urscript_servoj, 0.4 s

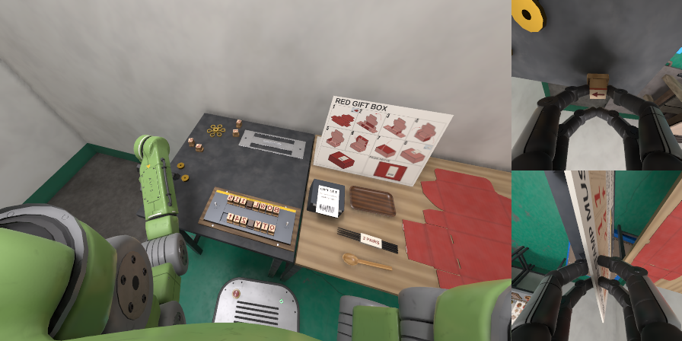R joints 101 -5 94 47 114 152 5, -17 -672 1117, -10 -36 -93, 98 14 -16, 0, tips 18 -7 146, 18 7 146, -18 7 146, -18 -6 146. L joints 25 -21 71 58 19 -121 16, 428 466 876, -3 40 -91, -100 -8 0, 18, tips 18 19 146, 18 -16 146, -18 -6 143, -18 6 143. Torso joints 703. Base. Head 8 55. Camera 103 8 1539, 57 8 -82, 14 -99 0
servoj([1.7602, -0.0913, 1.6472, 0.8242, 1.9954, 2.6593, 0.0830]) # right
rq_move(255) # right
set_thumb([0.018, -0.007, 0.146]) # right
set_index([0.018, 0.007, 0.146]) # right
set_middle([-0.018, 0.007, 0.146]) # right
set_ring([-0.018, -0.006, 0.146]) # right
servoj([0.4422, -0.3656, 1.2307, 1.0056, 0.3315, -2.1093, 0.2748]) # left
rq_move(218) # left
set_thumb([0.018, 0.019, 0.146]) # left
set_index([0.018, -0.016, 0.146]) # left
set_middle([-0.018, -0.006, 0.143]) # left
set_ring([-0.018, 0.006, 0.143]) # left
set_torso([0.703])
set_base([0.000, 0.000, 0.0000])
set_head([0.1403, 0.9587])

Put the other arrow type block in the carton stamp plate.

servoj([1.7572, -0.0941, 1.6538, 0.8232, 1.9890, 2.6598, 0.0811]) # right
rq_move(254) # right
set_thumb([0.018, 0.018, 0.130]) # right
set_index([0.019, -0.028, 0.123]) # right
set_middle([-0.017, -0.028, 0.123]) # right
set_ring([-0.017, 0.031, 0.117]) # right
servoj([0.2971, -0.4159, 1.4035, 0.9639, 0.5200, -2.2858, 0.4655]) # left
rq_move(248) # left
set_thumb([0.018, 0.005, 0.141]) # left
set_index([0.018, 0.003, 0.138]) # left
set_middle([-0.018, 0.005, 0.138]) # left
set_ring([-0.018, -0.005, 0.138]) # left
set_base([0.000, 0.000, 0.0001])
